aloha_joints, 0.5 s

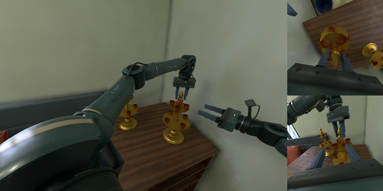R joints 73 9 -74 61 -31 40 -81, 564 160 343, 3 100 -7, 100 -3 0, 65. L joints 105 33 -99 51 -79 98 -125, 600 305 341, -1 -1 -100, -60 80 0, 37. Torso joints 443. Base. Head 49 27. Camera 90 69 620, 59 67 -46, 75 -66 0
[1.835, 0.572, -1.725, 0.890, -1.381, 1.707, -2.180, 0.34, 1.269, 0.164, -1.292, 1.066, -0.541, 0.701, -1.410, 0.59, 0.443, 0.000, 0.000, 0.000, 0.849, 0.479]

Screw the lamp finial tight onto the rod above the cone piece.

[1.844, 0.573, -1.745, 0.895, -1.365, 1.696, -1.051, 0.34, 1.269, 0.163, -1.292, 1.066, -0.541, 0.701, -1.410, 0.59, 0.442, 0.000, 0.000, 0.000, 0.849, 0.479]
